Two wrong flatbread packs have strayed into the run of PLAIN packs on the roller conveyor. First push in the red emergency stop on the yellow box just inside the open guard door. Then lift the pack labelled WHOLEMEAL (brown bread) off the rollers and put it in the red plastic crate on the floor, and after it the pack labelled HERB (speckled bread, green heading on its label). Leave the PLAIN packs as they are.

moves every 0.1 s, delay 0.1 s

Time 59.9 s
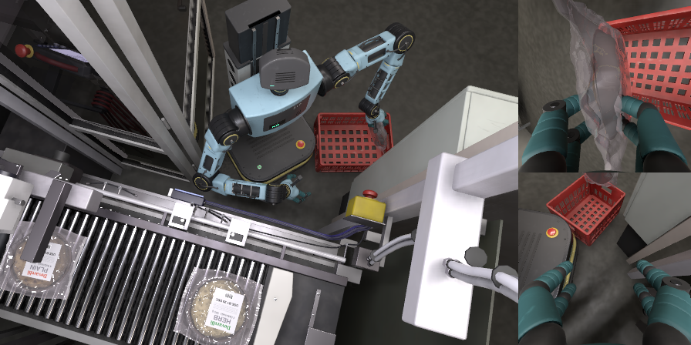C576 R546885326552581526559488421085t518450631i519551631m481551631r481449631e448865332 L649911413549587500413549499003t517505627i519485630m481496630r481515629e633800455

hold
hold
hold
hold
hold
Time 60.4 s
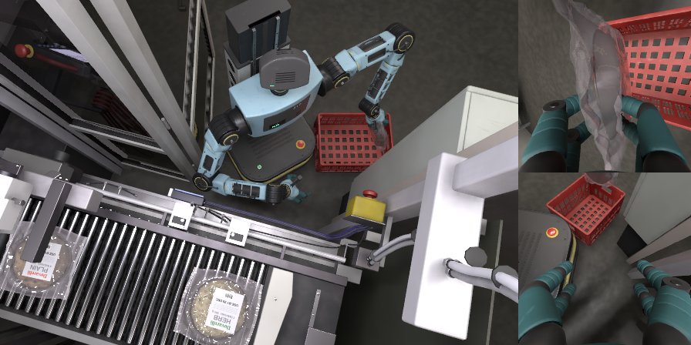C576 R546885326552581526559488421085t518450631i519551631m481551631r481449631e448865332 L649911413549587500413549499003t517505627i519485630m481496630r481516629e633800455

hold
hold
hold
hold
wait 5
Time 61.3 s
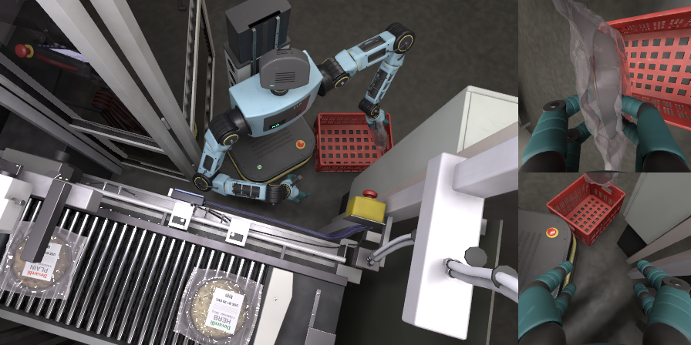C576 R546885326552581526559488421085t518450631i519551631m481551631r481449631e448865332 L649911413549587500413549499003t517505627i519485630m481496630r481515629e633800455

hold
hold
hold
hold
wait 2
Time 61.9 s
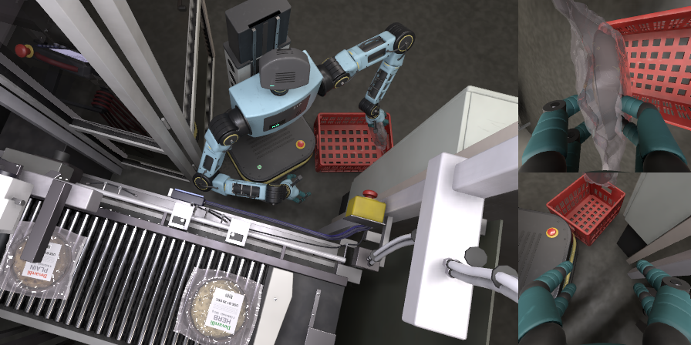C576 R546885326552581526559488421085t518450631i519551631m481551631r481449631e448865333 L649911413550587500413550499003t517505627i519485630m481496630r481514628e633800455

hold
hold
hold
hold
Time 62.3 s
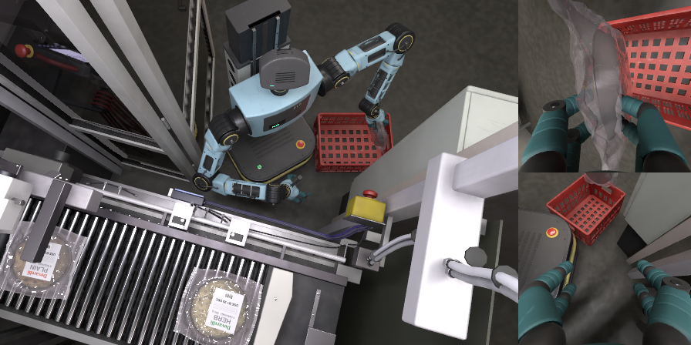C576 R546885326552581526559488421085t518450631i519551631m481551631r481449631e448865333 L649911413550587500413550499003t517505627i519485630m481496630r481514628e633800455

hold
hold
hold
hold
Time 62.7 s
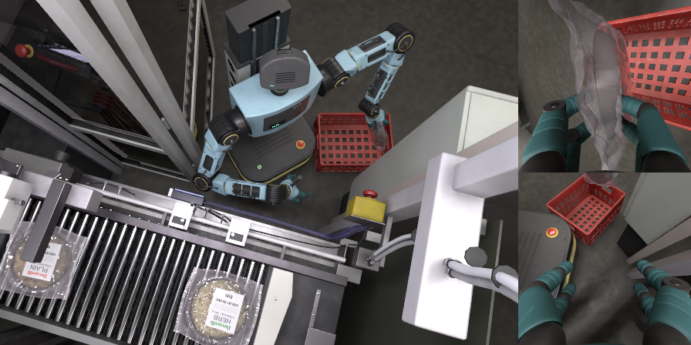C576 R546885326552581526559488421085t518450631i519551631m481551631r481449631e448865333 L649911413550587500413550499003t517505627i519485630m481496630r481514628e633800455

hold
hold
hold
L501511501
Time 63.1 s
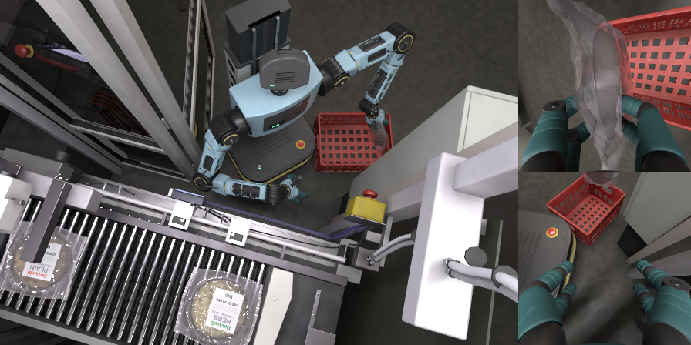C576 R546885326552581526559488421085t518450631i519551631m481551631r481449631e448865333 L649911413550587500413550499003t517505627i519485630m481496630r481514628e633800455

L503526500500501498500
L505543500499501497500
L506552500499501496500
L507559500499500495500
